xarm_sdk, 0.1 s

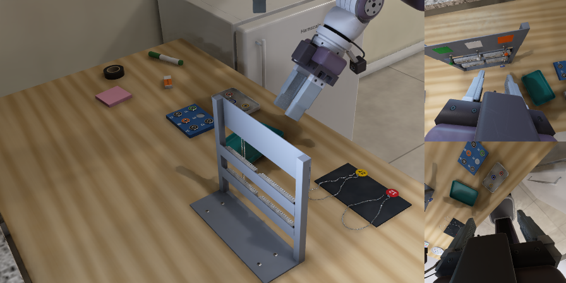R 413 27 292, 0 0 -100, 0 -100 0, 94. L 358 366 208, 55 34 -76, 35 -92 -16, 47. Camera 396 1153 696, 11 -81 -58, -99 -9 -7
right.set_servo_cartesian([412.8, 27.4, 291.6, 179.9, 0.1, 0.1])
right.set_gripper_position(850)
left.set_servo_cartesian([357.9, 366.2, 208.2, -168.0, -38.7, 12.9])
left.set_gripper_position(425)

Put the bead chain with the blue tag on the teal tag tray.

right.set_servo_cartesian([412.8, 27.2, 291.5, 179.9, 0.1, 0.1])
left.set_servo_cartesian([369.9, 357.0, 183.8, -170.0, -47.5, 18.8])
left.set_gripper_position(389)
